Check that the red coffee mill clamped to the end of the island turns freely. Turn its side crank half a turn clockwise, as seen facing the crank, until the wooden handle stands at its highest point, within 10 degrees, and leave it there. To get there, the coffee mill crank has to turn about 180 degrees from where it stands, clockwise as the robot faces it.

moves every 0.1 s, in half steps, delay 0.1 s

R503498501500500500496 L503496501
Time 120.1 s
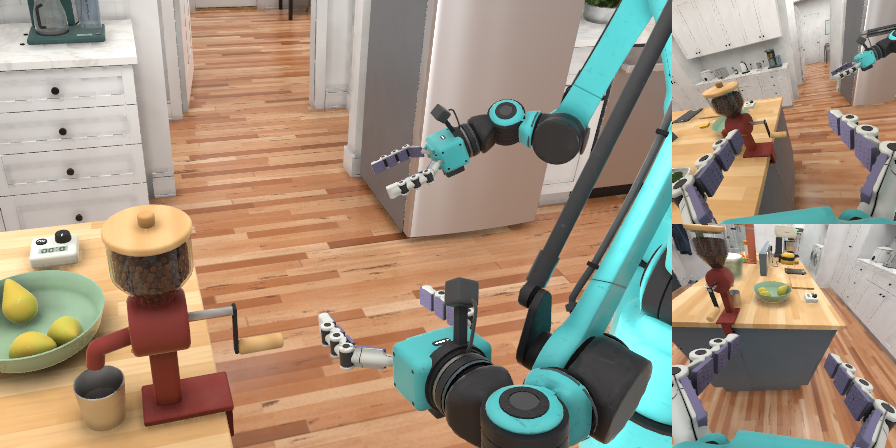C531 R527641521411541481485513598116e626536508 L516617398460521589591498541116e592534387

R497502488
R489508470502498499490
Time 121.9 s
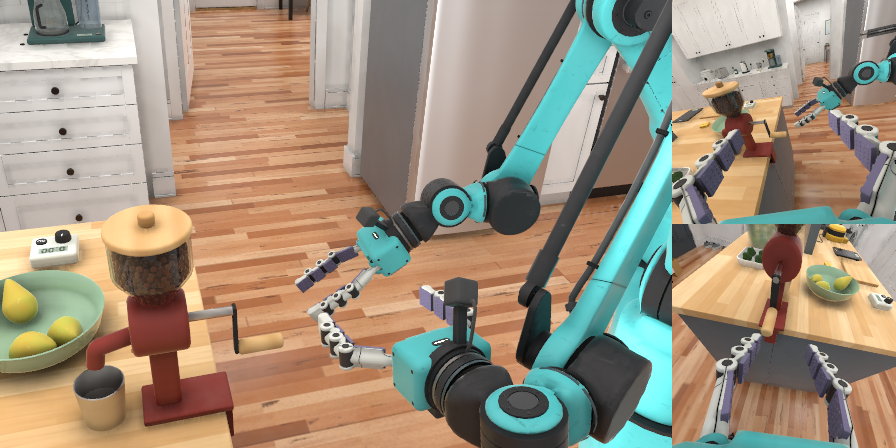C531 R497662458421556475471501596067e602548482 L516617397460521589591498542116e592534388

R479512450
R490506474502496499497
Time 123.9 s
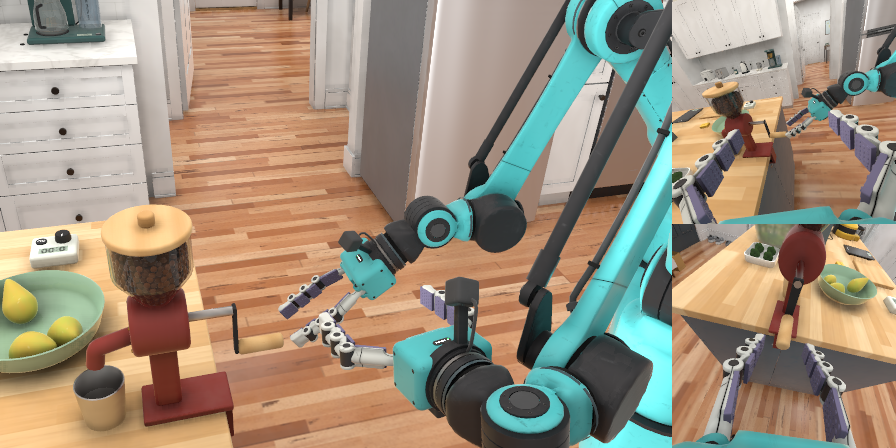C531 R491667449422558474468500595052e597553477 L516617398460521589591498541116e592534388

R443558482
R451550485500500500495
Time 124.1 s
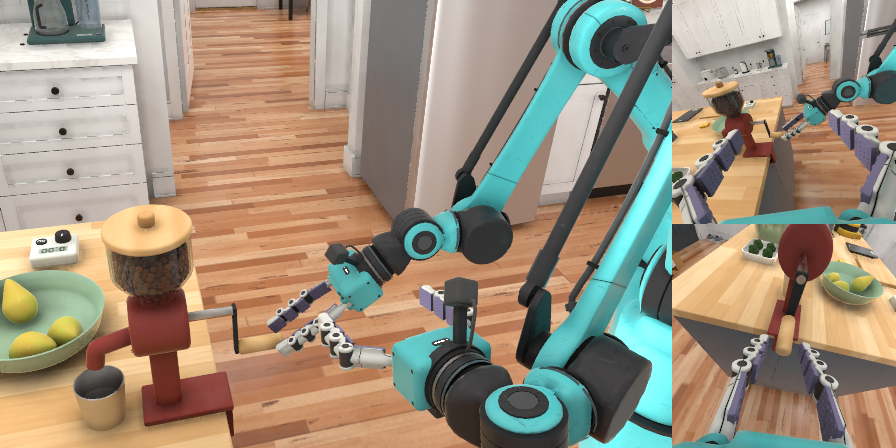C531 R485673447422558474468500595046e591560475 L516617397460521589591498542116e592534388

R464538488
R476524491
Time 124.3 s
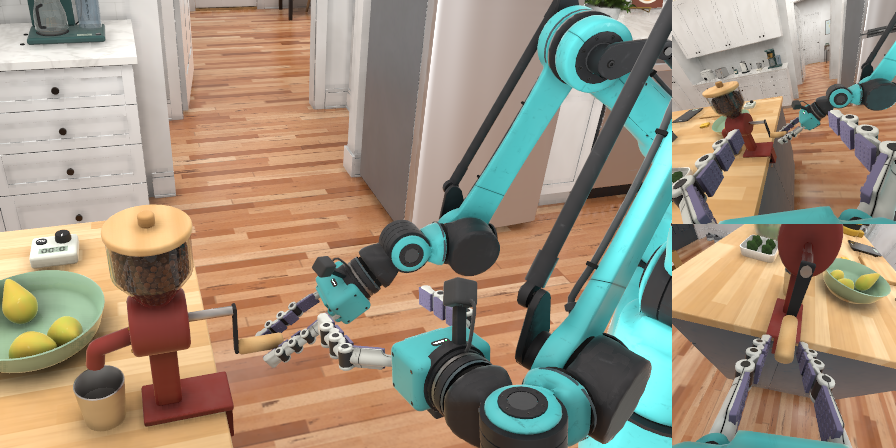C531 R482676446422558474468500595041e589563474 L516617397460521589591498541116e592534388

R487514495
hold
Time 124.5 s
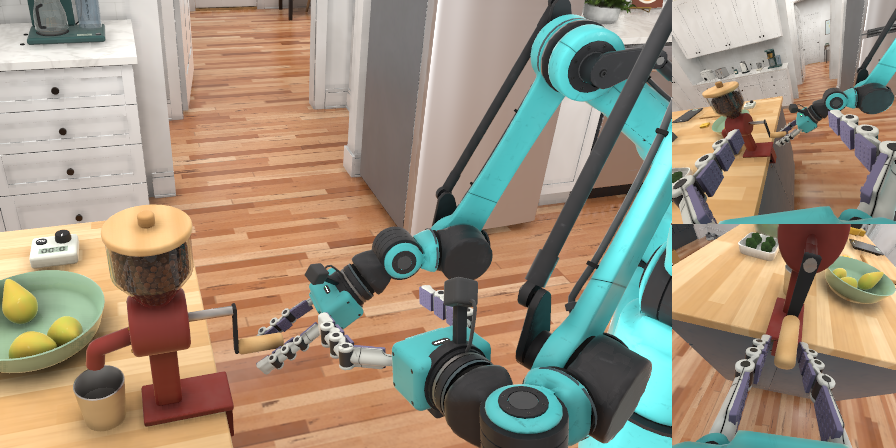C531 R480678445423558474468500595041e587565474 L516617398460521589591498541116e592534388

hold
R503496501500500500460
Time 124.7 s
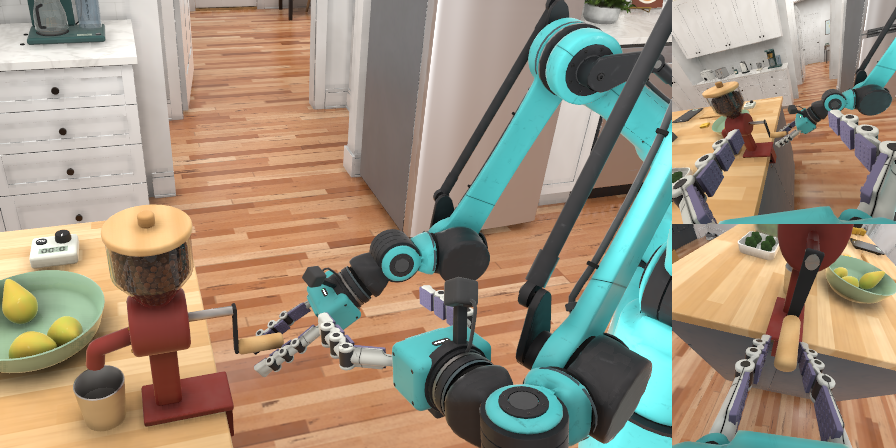C531 R479679445423558474468500595041e587567474 L516617397460521589591498541116e592534388

R503496501
hold
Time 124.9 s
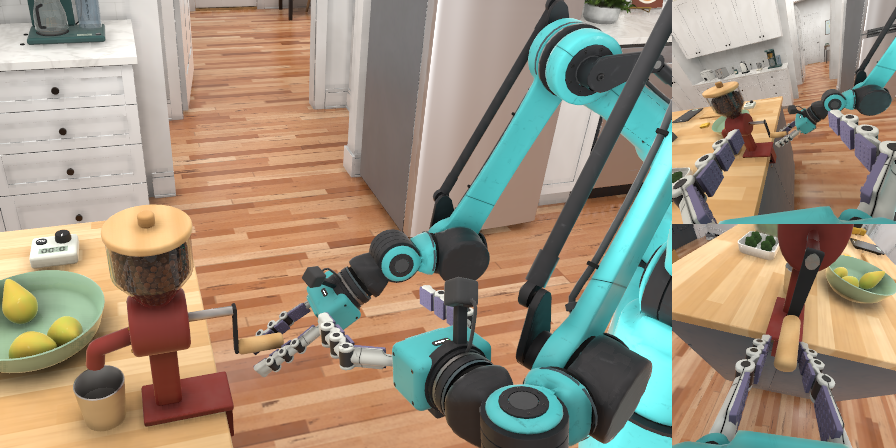C531 R479679445423558474468500595034e586567473 L516617398460521589591498541116e592534388

hold
hold
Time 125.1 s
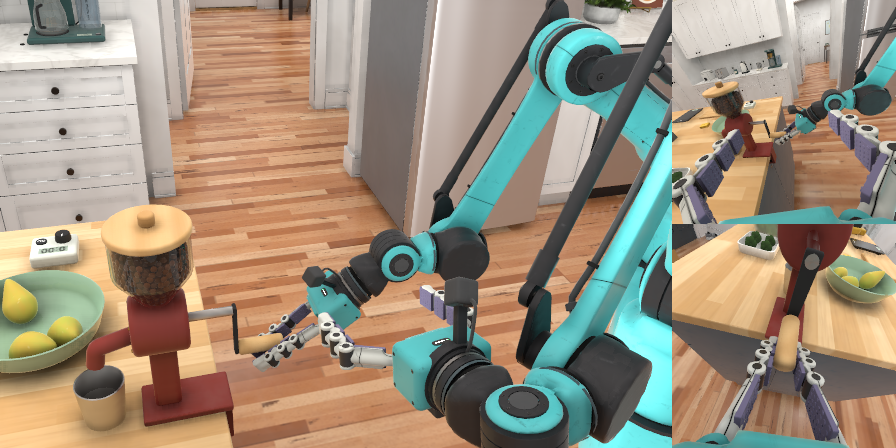C531 R479679445423558474468500595021e586567474 L516617398460521589591498541116e592534388

hold
R507494486500498500500
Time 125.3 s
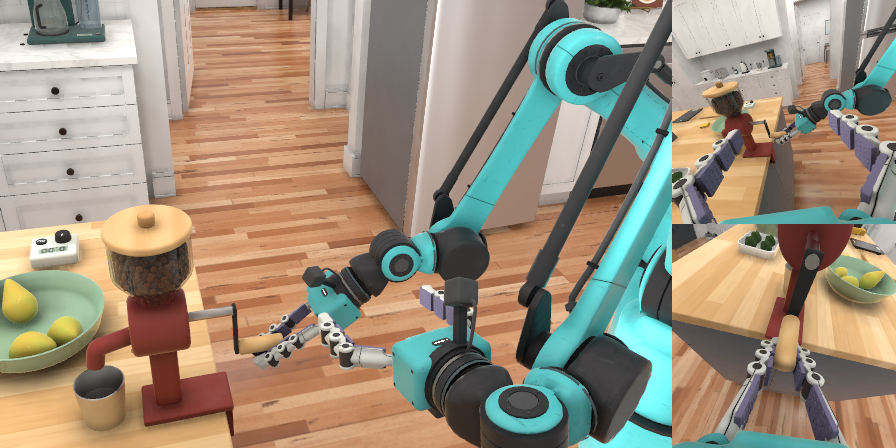C531 R479679445423558474468500595020e586567474 L516617398460521589591498541116e592534388

R511492471500496500500
R519484450500492500500
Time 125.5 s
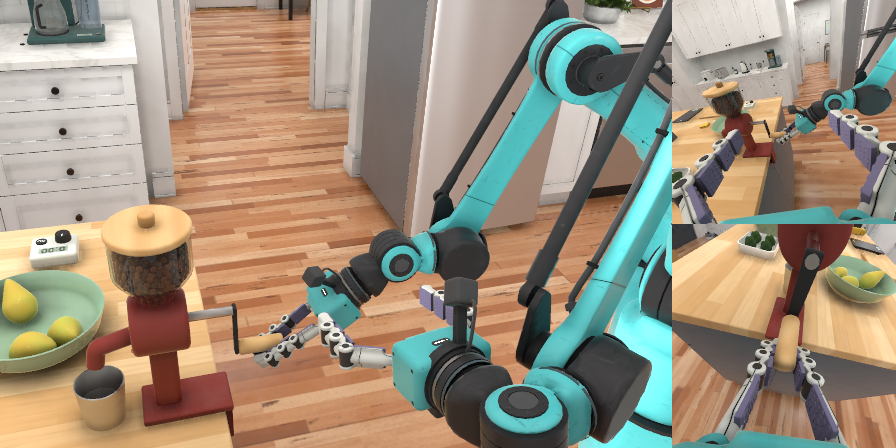C531 R480679445423558474469500595019e587567473 L516617398460521589591498541116e592534388

R524472432501488502500
R525456425502486504500
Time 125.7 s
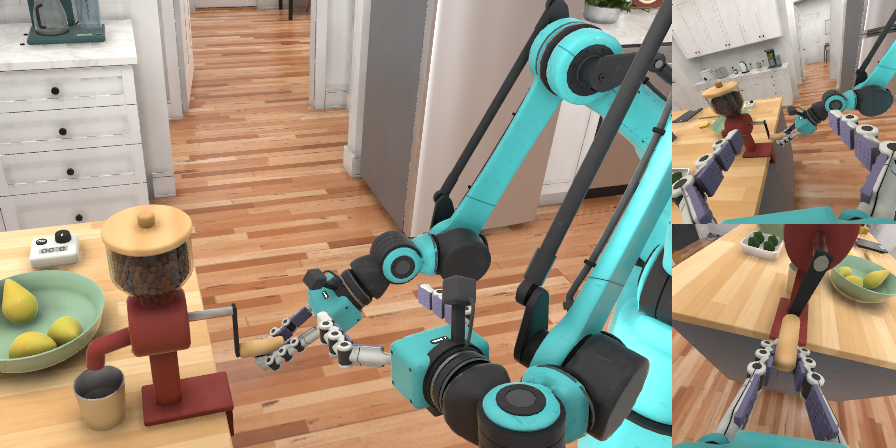C531 R480679442424559473468501595018e587566472 L516617398460521589591498541116e592534388

R524440427502486504500
R523426439502488504500
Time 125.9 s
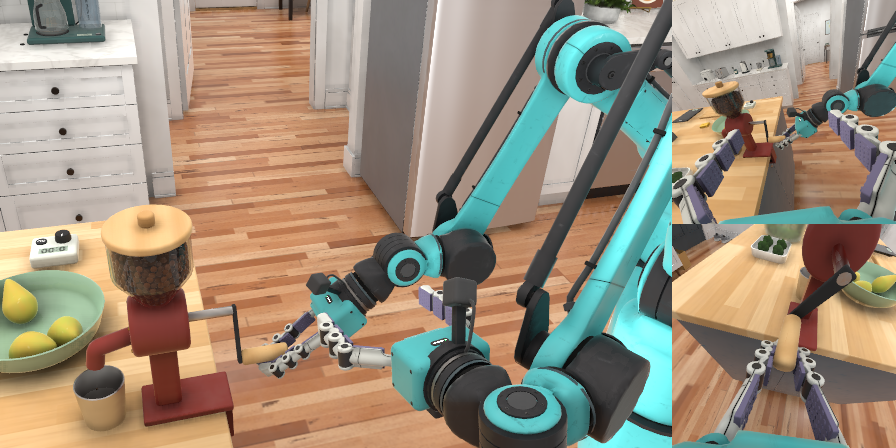C531 R482676436424558471465501594018e588565471 L516617397460521589591498542116e592534388

R521412453502488504500
R516404468
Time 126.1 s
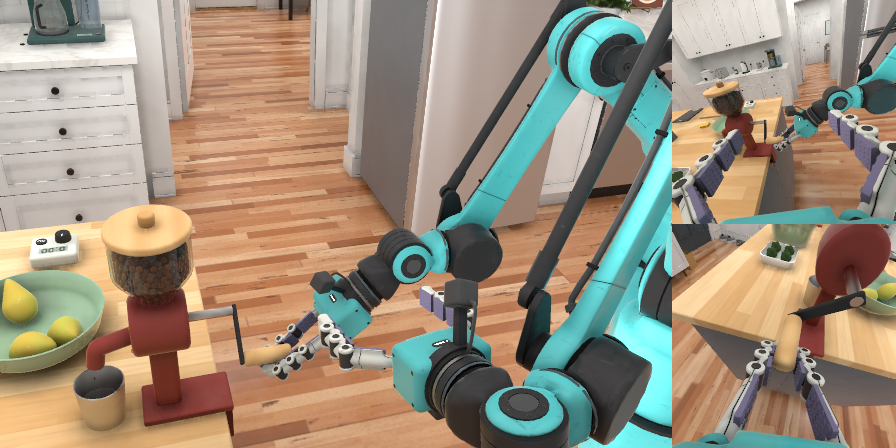C531 R484672431425559469463502593019e591562469 L516617397460520589591498542116e592534388

R510402484
R504404500
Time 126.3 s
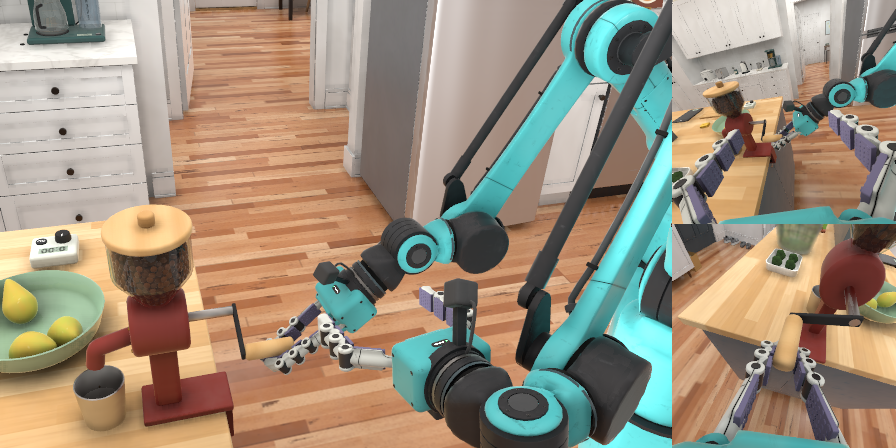C531 R485665428426559468461501592019e595557469 L516617397460520589591498541116e592534388

R500406515502498504500 L505496502
R496412530502502504500
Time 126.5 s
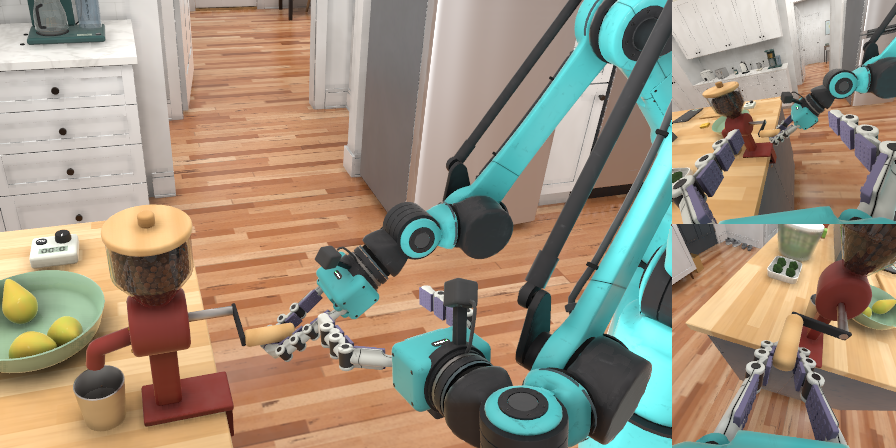C531 R485658427426559467460501592018e599553470 L516617397460520589591498541116e592534388

R493418543502504504500
R488428556500508504500
